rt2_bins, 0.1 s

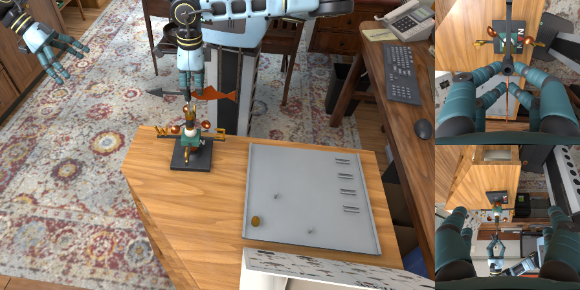R 429 -334 1068, -14 63 -76, -98 -21 0, 112, tips 19 -66 131, 19 66 131, -19 66 131, -19 -66 131. L 412 42 1066, 1 2 -100, -96 -28 -1, 11, tips 18 14 130, 19 -13 130, -19 -6 130, -19 6 130. Base. Camera 1004 319 1584, -62 -22 -75, -34 94 1

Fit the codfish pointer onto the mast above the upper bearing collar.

0 128 128 128 128 128 128 0 128 128 128 128 128 128 128 128 128 128 128 128 128 128 128 128 128 128 255 128 128 128 128 128 128 128 128 128 128 128 128 128 128 128
